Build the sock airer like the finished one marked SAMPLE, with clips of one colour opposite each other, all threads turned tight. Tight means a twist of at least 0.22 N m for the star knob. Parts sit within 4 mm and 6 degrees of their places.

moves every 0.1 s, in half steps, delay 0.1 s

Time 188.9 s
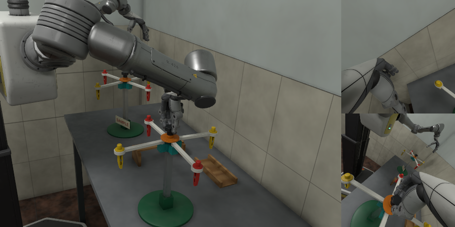C522 R505597464499600499476501597027t515529634i526572635m507571635r489547560e447518399 L458567663500600500420500439104t509510633i525388635m507387635r489387631e358550673

R496498498502610496500t501524493
R496498498502606496500t501512497i499494499m500494498
R496498498501598498500t500500499i500500501m500499500
R497496501502570496500t500499500i500501500m500501500e470448517
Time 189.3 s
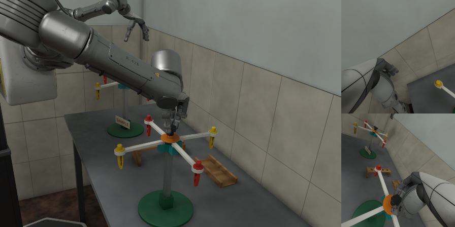C522 R505597464499600499544501590028t515528634i526572635m507572635r489547560e433513397 L458567663500600500420500439104t509510633i525388635m507387635r489387631e359550673

R496496503502532496500
R496498500501484498500t500501500i500501499m500501500
R496500498498434499500t500500499i500501500m500501500
R496500498500402500500t499496500i500505500m500505500e555564486
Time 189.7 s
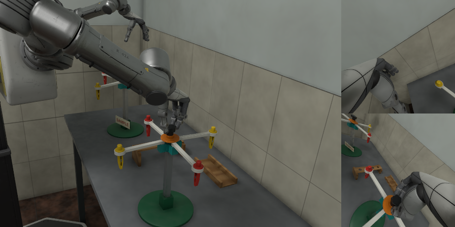C522 R505597464500600499545501589031t515526634i526574635m507573635r489547560e431512397 L458567664500600500420500439104t509510633i525388635m507387635r489387631e359550673

R498498499500388500500t499494500i500506500m500507500r500498505
R497498501500382500500t499496500i500504500m500505500r500497507e598530517
R496498503500382500500r500497507
R497498501500382500500r500499505
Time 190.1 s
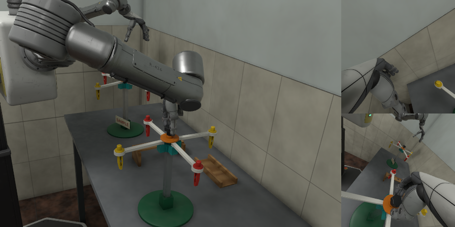C522 R505597464501600500473500596042t514521634i526579635m507580635r489544566e444519398 L459567663500600500420500439104t509510633i525388635m507387635r489387631e359550673

R497498501497382501500r500500504
R497498501497382501500
R496498500497382501500
R496498500497384501500t500501500
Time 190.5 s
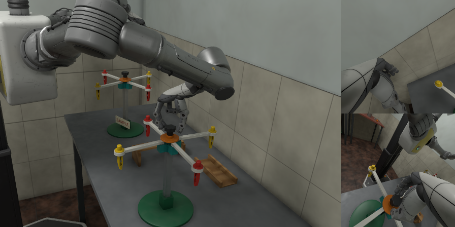C522 R505597464501600501409500541042t514521634i526579635m507580635r489543571e464519407 L458567664500600500420500439104t509510633i525388635m507387635r489387631e358550673

R496498500497382501500
R496500500497382501500
R496500503498382499500
R497498501498382499500
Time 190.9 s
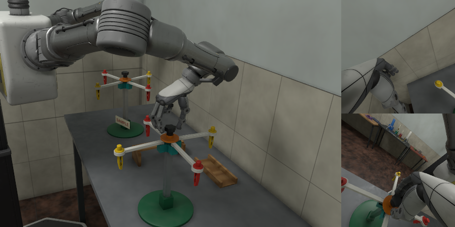C522 R505597464500600501410500456041t514522634i526579635m507580635r489543571e476520415 L458567664500600500420500439104t509510633i525388635m507387635r489387631e358550673

R496498500498382499500
R496498500498388499500t500502500i500497500m500497500
R496498500498398499500t501504500i500496500m500495500
R498496499498424499500i500496500m500495500
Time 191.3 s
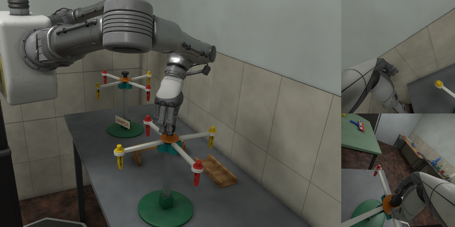C522 R505597464500600501473501404038t514523634i526578635m507578635r489543571e478520417 L458567664500600500420500439104t509510633i525388635m507387635r489387631e358550673

R498496499498464499500t500503500i500496500m500495500
R497498501498514499500t500503500i500496500m500495500
R497500501500564500500i500496500m500495500e521500521
R500500500500596500500t500500501i500496500m500495500
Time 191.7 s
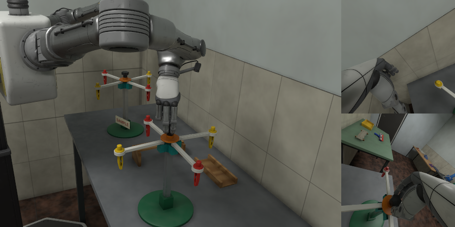C522 R504597464500600500485500401030t515526634i526573635m507572635r489543571e477519416 L458567663500600500420500439104t509510633i525388635m507387635r489387631e358550673

R500498500500608500500i499500500m500499500
R496500498500612500500t501511498i499497499m499495498r500500499
R496498498500614500500t502522494i499492498m499492496r500500497
R496498498500614500500t503527492i499489497m499488495
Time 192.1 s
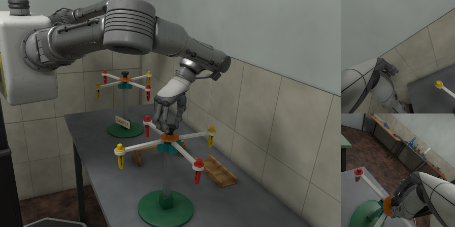C522 R505597464500600500418500442028t515527634i525571635m507571636r489543570e479520418 L458567664500600500420500439104t509510633i525388635m507387635r489387631e358550673

R496498498500612500500t502524492m500487494r500500497
R497498501501612498500t502525492i498488496m500484494r500500497
R497498501501614498500t502525492r500500497
R496496498503614499500t502525492r500500497e430500452
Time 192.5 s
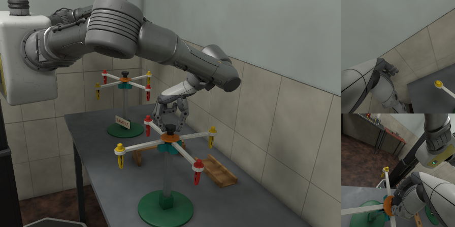C522 R505597464500600499403500523025t515528634i526569635m507571635r489544566e472520412 L458567663500600500420500439104t509510633i525388635m507387635r489387631e358550673

R497496496503612499500t502525492i498489497m499485494r500501497
R498498499501614498500t502526492r500501497
R496498500501614498500t502526492r500501497
R496498500502614496500t502526492r500501498e397496461
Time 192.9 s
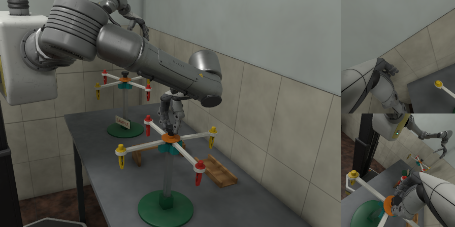C522 R505597464499600499453501588025t515528634i525569635m507571635r489545562e455520402 L458567663500600500420500439104t509510633i525388635m507387635r489387631e358550673

R496498498502614496500t502526492r500501499
R496498498501614498500t502526492r500502499
R496498498501614498500t502526492
R497496501502588496500t501513497i499494499m500492498r499500500e456442515
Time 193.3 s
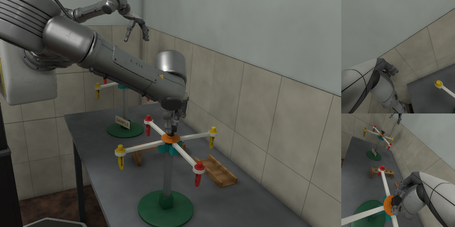C522 R505597464499600499536501593025t515528634i525569635m507571635r489546560e435516396 L458567663500600500420500439104t509510633i525388635m507387635r489387631e358550673

R497496501502546496500t500501500i500500501m500499500r500499501
R497498501501516498500t500499500i500501500m500501500
hold
R496498498t500500499i500501499m500501499
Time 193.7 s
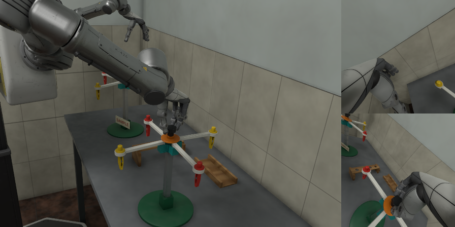C522 R505597464500600500563500577029t514526634i526570636m507572636r489546561e429507399 L458567664500600500420500439104t509510633i525388635m507387635r489387631e359550673

Ri500501500
Rt499496500i500505500m500505500
Rt499494500i500509500m500507500r500498505
Rt499496500i500507500r500498507
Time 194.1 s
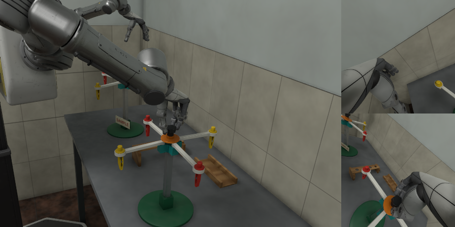C522 R505597464500600500563500578038t514522634i526576635m507577636r489545562e429507399 L458567663500600500420500439104t509510633i525388635m507387635r489387631e359550673

Rt500499500r500498507
Rr500500505
R496498498500478500500r500500503
R496498498500438500500
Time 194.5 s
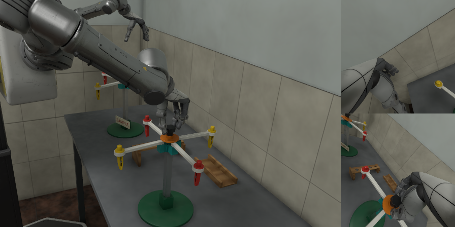C522 R504597464500600500561500579042t514521634i526580635m507580635r489543570e429507399 L458567664500600500420500439104t509510633i525388635m507387635r489387631e359550673

R497498501500408500500r500500501e552562487
R500500500500394500500
R502498501500390500500e594530515
R498496504500388500500
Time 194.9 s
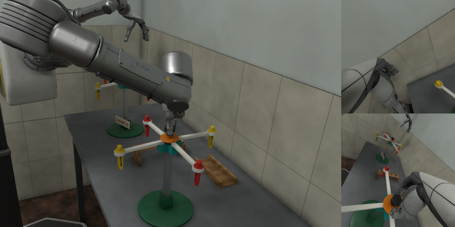C522 R505597463500600500498500600042t514521634i526580635m507580635r489544571e438518396 L458567663500600500420500439104t509510633i525388635m507387635r489387631e359550673

R496498503497388501500
R496498503497388501500
R497498501497388501500
R496498500497388501500
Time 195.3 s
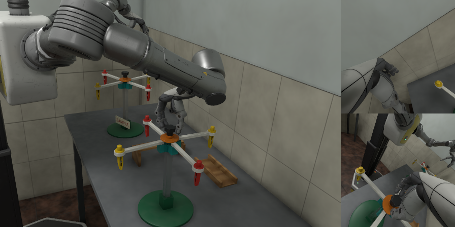C522 R505597464501600501424500565042t514521634i526580635m507580635r489544571e458520403 L458567664500600500420500439104t509510633i525388635m507387635r489387631e358550673

R496500500497388501500
R497500501498388499500
R497498501498390499500
R497498501497390501500
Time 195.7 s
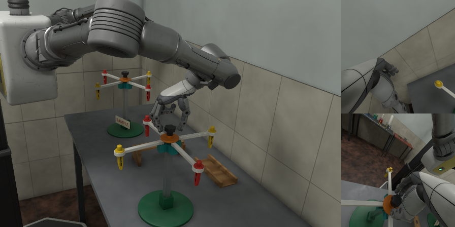C522 R505597464500600501401501487042t514521634i526580635m507580635r489544571e473520413 L458567663500600500420500439104t509510633i525388635m507387635r489387631e358550673

R497498501496388498500
R497498501496388498500
R496498500498394499500t501503500i500497500m500496500
R496498500498402499500t501505500i500495500m500495500
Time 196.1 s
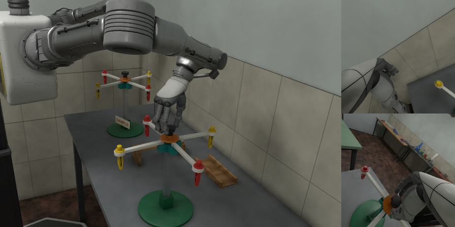C522 R505597464500600501442500418042t514521634i526580635m507580635r489544571e478520418 L458567664500600500420500439104t509510633i525388635m507387635r489387631e358550673

R497498501498428499500m500495500
R497498501498468499500t501504500i500495500m500495500
R497500501500514500500t501504500i500495500m500495500
R498500499500560500500i500495500m500495500e515500516
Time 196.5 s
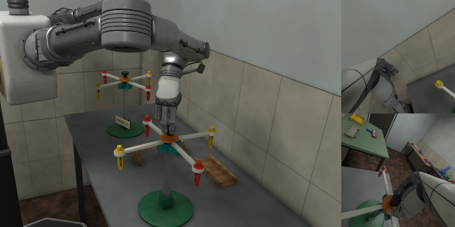C522 R504597464500600500480500402031t515526634i526573635m507573636r489544571e477519417 L458567663500600500420500439104t509510633i525388635m507387635r489387631e358550673

R498500499500590500500t500501500i499500500m500499500
R500498500500604500500t501511498i499497499m499496498r500500499
R496498498500608500500t502520495i499492498m499491496r500500497
R496498498501608498500t502525492i499489496m499487494
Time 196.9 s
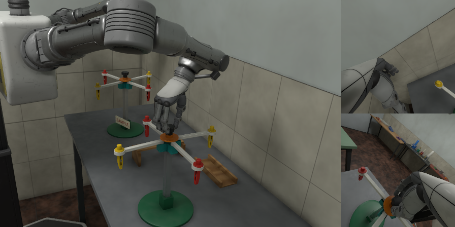C522 R505597464500600500423500437028t515528634i525571635m507573636r489544571e479520418 L459567664500600500420500439104t509510633i525388635m507387635r489387631e358550673

R496498500501608498500t502523492r500500497
R496498500500608500500t502524492i498488496m500485494r500500497
R498496499502606501500t502524492i498489497r500500497
R498496499503608499500t502524493r500500497e441500457
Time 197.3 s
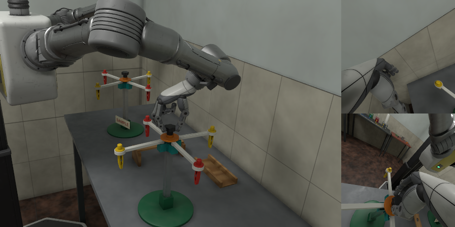C522 R504597464500600499401500512025t515529634i526569634m507572635r489544566e473520413 L458567663500600500420500439104t509510633i525388635m507387635r489387631e358550673

R496496498501608498500t502524492r500501497
R496496500501608498500t502524492r500501497
R496498500501608498500t502525492r500501497
R497496501502608496500t502525492r500501498e407500459
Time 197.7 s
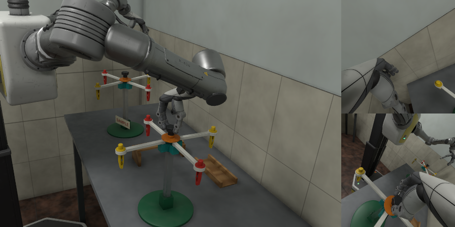C522 R505597464499600499440501580025t515529634i526569635m507572635r489545562e459520404 L458567663500600500420500439104t509510633i525388635m507387635r489387631e358550673

R496496500502608496500t502525492
R496498500502608496500t502525492r500502499
R496498498501608498500t502525492e416472487
R496498498501608498500t502525492
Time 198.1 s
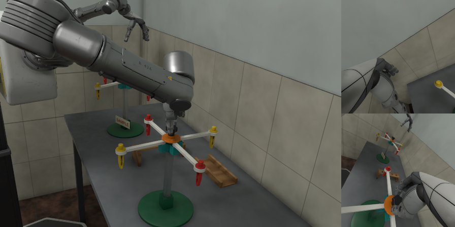C522 R505598464499600499517501598025t515529634i526569635m507572635r489546561e439518397 L458567663500600500420500439104t509510633i525388635m507387635r489387631e358550673

R497496501502586496500t501513497i499495499m499492498
R496496503502544496500t500501500i500499500m500499500r500499500
R497498501501514498500t500499500i500501500m500501500
hold
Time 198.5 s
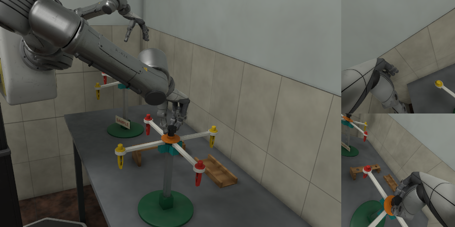C522 R505597464500600500563500577028t515527634i526570635m507573636r489546560e429507399 L458567664500600500420500439104t509510633i525388635m507387635r489387631e359550673

R496498498t500500499i500501500
Ri500501500m500501500
Rt499496500i500505500m500505500r500500501
Rt499494500i499509500m500507499r500498505
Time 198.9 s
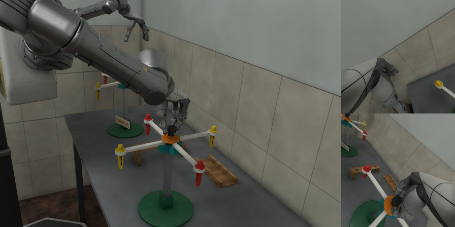C522 R505597464500600500563500577031t515526633i526572635m507575636r489546560e429507399 L458567663500600500420500439104t509510633i525388635m507387635r489387631e359550673

Ri500507500m500504499r500499506
Rt500498500m500501500r500499506
Rr500499506
hold
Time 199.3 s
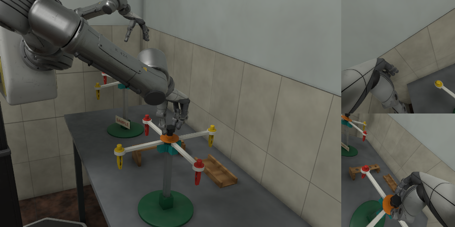C522 R505597464500600500563500578042t514521634i526580635m507580635r489544567e429507399 L458567664500600500420500439104t509510633i525388635m507387635r489387631e359550673

R497498501498478499500
R498498499498438499500r500500501e525560481
R498498499500408500500
R498498499502392501500
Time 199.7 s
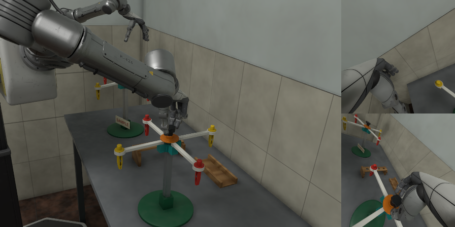C522 R504597464500600499537501593042t514521634i526580635m507579635r489544571e430513396 L458567664500600500420500439104t509510633i525388635m507387635r489387631e359550673

R499498502500388500500
R498498504500388500500e605512531
R496498503499388502500
R497498501497388501500
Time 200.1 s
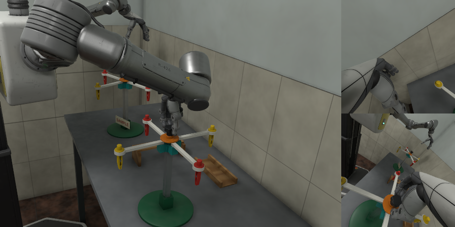C522 R505597464501600501447500585042t514521634i526580635m507579635r489544571e453520401 L459567664500600500420500439104t509510633i525388635m507387635r489387631e359550673

R497498501497388501500
R497498501497388501500
R497498501497388501500
R496498500497388501500
